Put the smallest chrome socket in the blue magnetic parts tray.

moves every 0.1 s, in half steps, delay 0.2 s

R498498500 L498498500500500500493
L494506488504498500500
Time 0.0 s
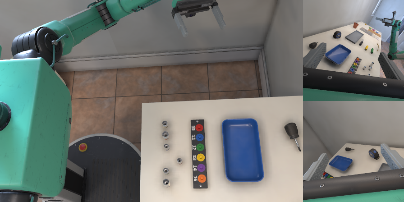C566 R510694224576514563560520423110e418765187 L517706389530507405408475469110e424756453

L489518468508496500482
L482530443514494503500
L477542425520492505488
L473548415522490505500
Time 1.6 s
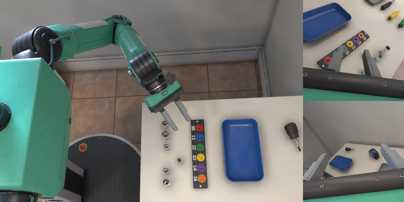C566 R510694224576514563560520423110e418765187 L496743330547555431421490439039e436763439

L476560441518492503500
L486558455516494505500
L497548472510496502500
L502532488506498500500
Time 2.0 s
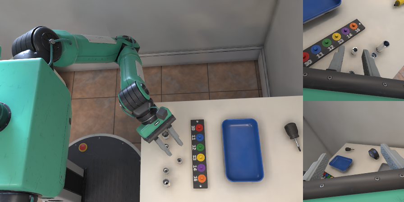C566 R510694223576514563560520423110e418765187 L489757314550566443425499433036e441773421

L500512498
hold
R498498502
hold
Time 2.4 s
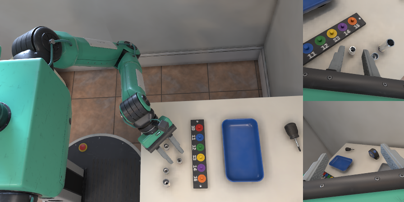C566 R510694223576514563560520423110e418765187 L489763311550568447426501432036e441775416

hold
hold
L498496504
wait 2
L500502500
L506512496498500502500
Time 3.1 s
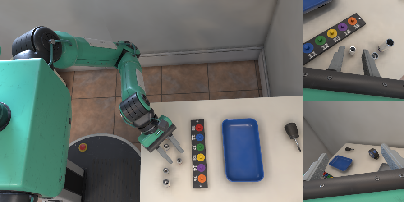C566 R510694223576514563560520423110e418765187 L489763311550568447426501432036e441775417

L510522490
L512524488
L510520488
L504512494
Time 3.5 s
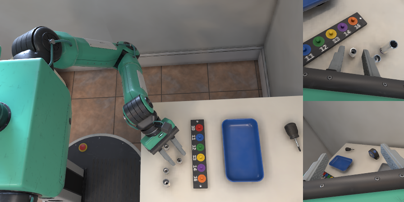C566 R510694223576514563560520423110e418765187 L491766310549568446426499432036e440776416

hold
hold
L500498502500500500463
hold
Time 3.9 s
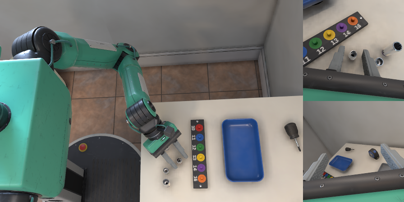C566 R510694223576514563560520423110e418765187 L492769308549568446426499432036e440777415

hold
hold
L498496502
L498480502
L500460502
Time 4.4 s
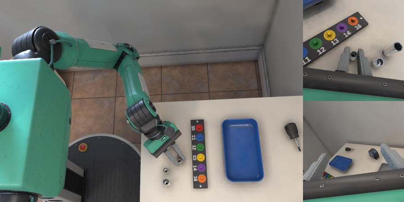C566 R510694223576514563560520423110e418765187 L492768308549568446426499432016e440777415

L504446502
L510438502
L516444505
L516458505
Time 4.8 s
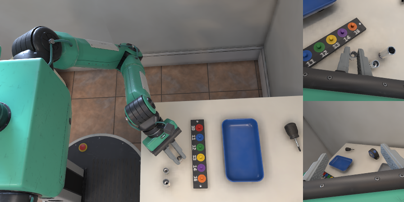C566 R510694223576514563560520423110e418765187 L493761308549568446426499432016e445775413

L510476504
hold
hold
hold
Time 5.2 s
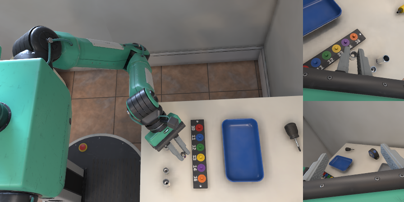C566 R510694223576514563560520423110e418765187 L496752309549568446426499432016e451771411

hold
hold
L498500500
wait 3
L522498507500496500500
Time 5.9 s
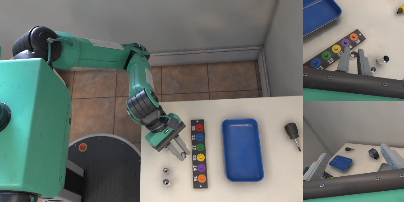C566 R510694223576514563560520423110e418765187 L496752309549568446426499432016e451771410

L552498510500494500500
L578496513500490498500
L595494516500488498500
L603494516500488498500
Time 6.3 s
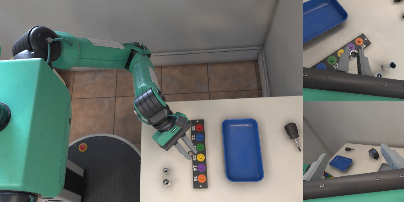C566 R510694223576514563560520423110e418765187 L502752309550569447428499431016e453770410

L607494518498486498500
L605496518498486498500
L599502516500488498500
L578522513500490498500
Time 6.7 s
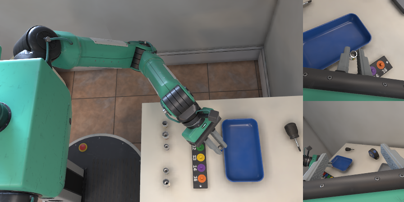C566 R510694223576514563560520423110e418765187 L527752313556568453436499423016e459765409

L550542510500492498500
L524546507
L506540504
L498532504500500500500
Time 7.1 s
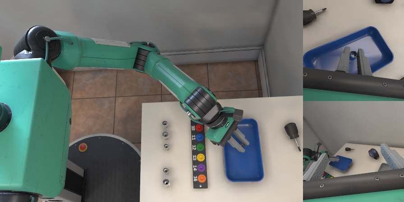C566 R510694223576514563560520423110e418765187 L543758315559568457441500419016e462764406

L496522502
L498512500
L498504502
hold
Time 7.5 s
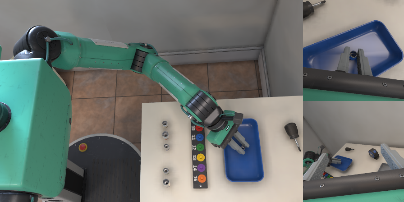C566 R510694223576514563560520423110e418765187 L543764315559568457441500419016e459766407

hold
L498502502500500500526
hold
hold
hold
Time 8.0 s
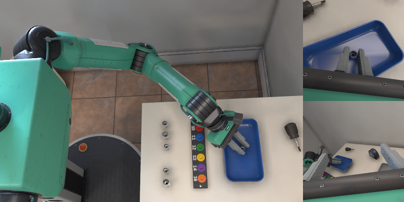C566 R510694223576514563560520423110e418765187 L543765315559568457441500419028e459766407

L492486506500500500505
L481468513
L473450521500500500512
L469434523e510486510
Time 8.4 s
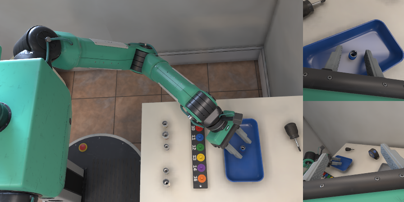C566 R510694223576514563560520423110e418765187 L543765315559568457441500419047e459766407

L471420523500500500520
L473410521
L477414517500500500512
L481432513
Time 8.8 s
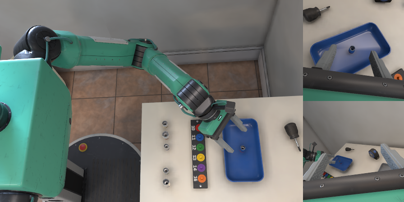C566 R510694223576514563560520423110e418765187 L536751320559568457441500419078e461763410

L488456510
L494480504
hold
hold
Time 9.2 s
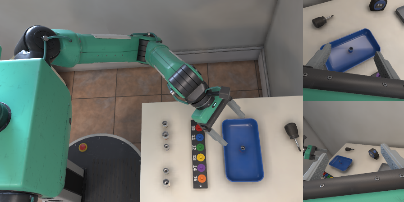C566 R510694223576514563560520423110e418765187 L533737323560568457441500419090e466757411

hold
hold
hold
hold
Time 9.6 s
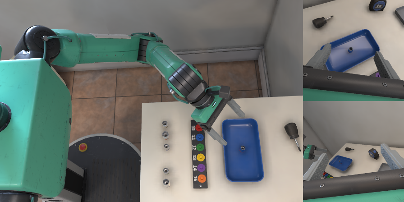C566 R510694223576514563560520423110e418765187 L532735323559568457441500419090e466757411

hold
hold
hold
hold
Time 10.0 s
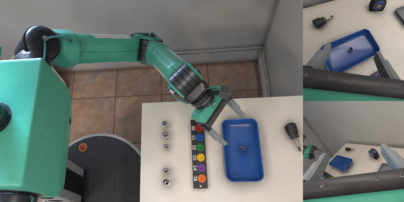C566 R510694223576514563560520423110e418765187 L532735323559568457441500419090e466757411

done
